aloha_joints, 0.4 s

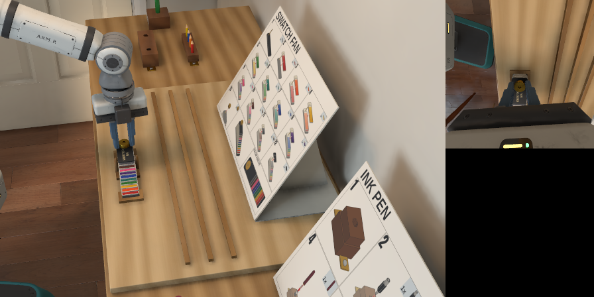R joints -7 12 100 0 68 75, 534 56 65, 0 0 -100, 93 38 0, 24. Torso joints 299. Camera 861 -1154 1003, -7 79 -61, 100 9 0
[-0.119, 0.210, 1.749, -0.001, 1.183, 1.302, 0.21, 0.299]

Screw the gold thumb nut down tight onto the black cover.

[-0.119, 0.211, 1.748, 0.000, 1.184, 2.170, 0.16, 0.299]
